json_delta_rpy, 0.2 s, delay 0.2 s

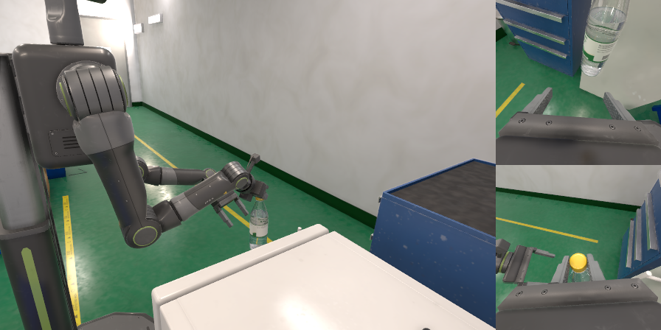R 571 -107 885, 69 37 -62, 47 -88 0, 32. L 555 19 727, 34 -67 -66, -90 -44 -2, 99. Camera 54 -886 1342, 48 81 -35, 87 -50 4

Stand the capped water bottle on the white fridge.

{"right": {"position": {"x": 0.4, "y": -17.4, "z": 43.3}, "rotation": {"roll": -0.4, "pitch": 0.0, "yaw": -2.7}, "grip": 0.24}, "left": {"position": {"x": -0.6, "y": 2.8, "z": -0.2}}}
